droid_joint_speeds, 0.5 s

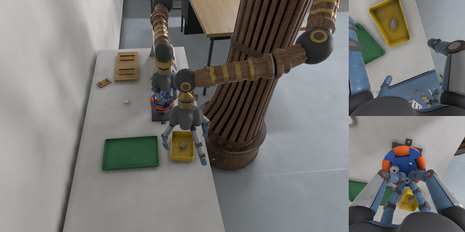R joints 37 43 -87 89 43 -90 -56, 645 -97 124, 0 0 -100, -28 96 0, 16, tips 0 -18 178, 18 -1 177, 1 18 177, -18 0 177. L joints 28 67 -97 70 61 -80 25, 791 177 184, 7 15 -99, -92 39 -1, 148, tips 0 84 179, 146 0 158, 0 -84 179, -146 0 157. Torso joints 581. Base. Camera 1259 535 991, -49 -45 -75, -69 72 2

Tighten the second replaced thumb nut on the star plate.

[-0.08, -0.33, 0.44, 0.00, -0.37, -0.21, 1.80, 0.99, 0.000, 0.000, 0.000, 0.000, 0.000, 0.000, 0.000, 0.000, 0.000, 0.000, 0.000, 0.000, 0.00, 0.00, 0.00, 0.00, 0.00, 0.00, 0.00, 0.24, 0.000, 0.000, 0.000, 0.000, 0.000, 0.000, 0.000, 0.000, 0.000, 0.000, 0.000, 0.000, 0.000, 0.000, 0.000, 0.000]
